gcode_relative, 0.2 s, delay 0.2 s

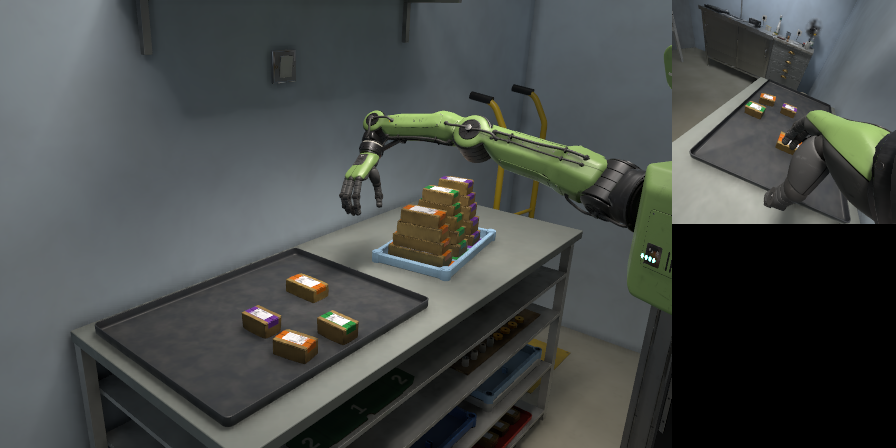R 370 -654 962, -8 22 -97, 93 37 0, 73, tips 15 2 124, 21 91 125, 4 91 125, -12 91 121. Base. Camera 1054 630 1438, -39 -85 -34, -91 41 2

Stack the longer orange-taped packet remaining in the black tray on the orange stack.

G91 G1 X0.0 Y0.0 Z0.0 A0.0 B0.0 C0.0 S73.8
M100 (base) 46.5 0.5 1.4
